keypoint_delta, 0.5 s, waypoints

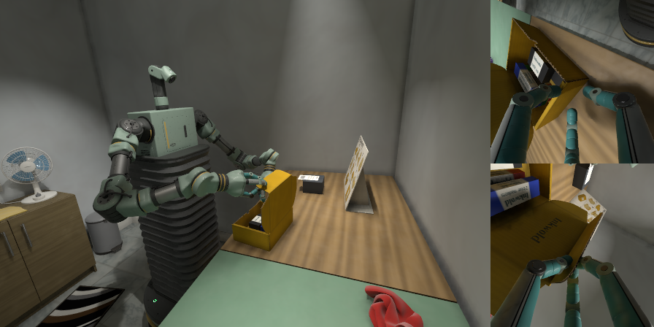R 40 313 784, 86 27 44, 27 -96 7, 0, tips 0 -8 145, 4 7 145, -6 5 146. L 67 495 1021, -19 76 -62, -57 43 70, 39, tips 0 27 146, 24 -14 147, -24 -14 146. Base. Camera 561, -2 28 96, 100 7 0

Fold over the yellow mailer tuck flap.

R496533503511511479507454507t500522486i473480473m530481472 L500502499503499500498503505t500500500i497504499m500500500 B501500500
